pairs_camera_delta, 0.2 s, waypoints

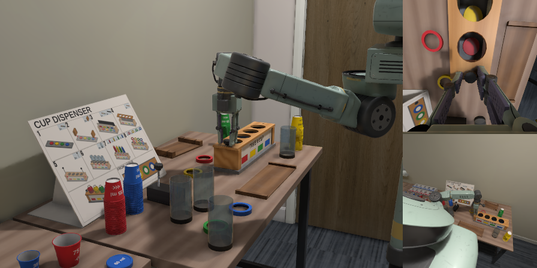R 84 14 1426, 1 97 26, 90 10 -41, 32. Base. Camera 507, -1 -96 -26

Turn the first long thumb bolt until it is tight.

rotation rx=-0.2 ry=-29.9 rz=-8.2 | base forward=+0 left=+0 turn_left=+0.0
